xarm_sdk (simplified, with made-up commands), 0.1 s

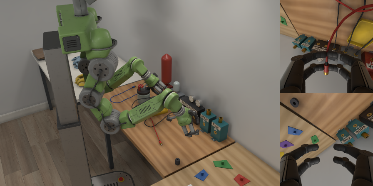R 483 -308 191, 57 -1 -82, 43 86 29, 34, tips 19 -25 131, 18 25 131, -18 24 131, -18 -25 130. L 452 61 199, 59 -22 -78, -16 91 -38, 0, tips 19 8 130, 18 -6 129, -18 -11 130, -18 12 130. Base. Camera -49 -1303 1061, 22 83 -51, 96 -28 -5
right.set_servo_cartesian([483.4, -307.7, 191.4, 160.7, 29.6, 143.6])
right.set_gripper_position(227)
right.move_thumb(18.9, -25.0, 130.8)
right.move_index(18.4, 24.6, 130.6)
right.move_middle(-18.4, 24.4, 131.0)
right.move_ring(-18.4, -24.5, 130.4)
left.set_servo_cartesian([452.5, 61.2, 198.7, -153.9, 30.3, -155.9])
left.set_gripper_position(0)
left.move_thumb(19.0, 8.3, 130.2)
left.move_index(18.4, -6.1, 129.4)
left.move_middle(-18.4, -10.5, 130.1)
left.move_ring(-18.4, 11.6, 129.6)
base.move(0.0, 0.0, 0.0)

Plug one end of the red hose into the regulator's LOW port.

right.set_servo_cartesian([483.1, -307.6, 190.0, 161.2, 28.8, 143.4])
right.set_gripper_position(236)
right.move_thumb(18.8, -25.8, 130.6)
right.move_index(18.4, 26.1, 130.6)
right.move_middle(-18.4, 25.8, 131.1)
right.move_ring(-18.4, -26.1, 130.4)
left.set_servo_cartesian([452.4, 61.3, 198.7, -153.9, 30.3, -155.9])
left.move_thumb(18.8, -12.3, 112.6)
left.move_index(18.4, 23.8, 102.4)
left.move_middle(-18.4, 23.4, 101.6)
left.move_ring(-18.4, -22.2, 102.4)
